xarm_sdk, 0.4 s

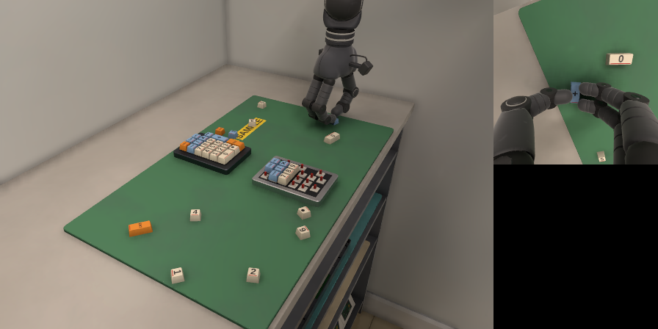R 852 -342 17, 0 0 -100, -15 99 0, 9, tips 0 -17 159, 15 14 161, -15 14 161. Base. Camera 194 257 458, 73 -41 -55, -49 -87 -1
arm.set_servo_cartesian([851.7, -341.8, 16.7, 179.9, -0.2, -171.3])
arm.set_gripper_position(48)
arm.move_thumb(0.0, -17.0, 159.4)
arm.move_index(15.2, 14.2, 160.6)
arm.move_middle(-15.2, 14.1, 160.5)
base.move(0.0, 0.0, 0.0)

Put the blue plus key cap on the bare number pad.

arm.set_servo_cartesian([852.3, -341.8, 23.0, 179.9, -0.3, -171.3])
arm.set_gripper_position(0)
arm.move_thumb(0.0, -12.7, 155.7)
arm.move_index(15.2, 10.3, 157.9)
arm.move_middle(-15.2, 10.3, 157.8)
